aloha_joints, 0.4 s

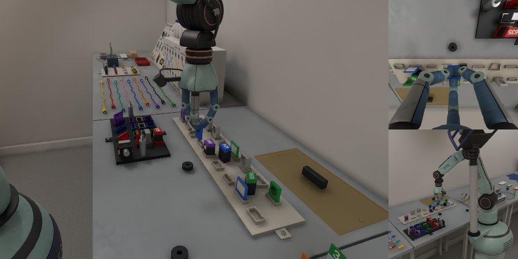R joints -20 15 113 -5 44 -36, 402 141 130, 1 -1 -100, 52 86 0, 2, tips 0 -7 145, 6 2 146, -11 7 147. Torso joints 283. Base. Camera 185 -399 393, 32 84 -43, 94 -35 3
[-0.341, 0.264, 1.979, -0.081, 0.768, -0.631, 0.01, 0.000, -0.007, 0.145, 0.006, 0.002, 0.146, -0.011, 0.007, 0.147, 0.283, 0.000, 0.000, 0.000]

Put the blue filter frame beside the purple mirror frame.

[-0.571, 0.264, 1.999, -0.129, 0.748, -0.366, 0.09, 0.000, 0.009, 0.135, -0.016, -0.009, 0.129, 0.014, -0.008, 0.129, 0.283, 0.000, 0.000, 0.000]
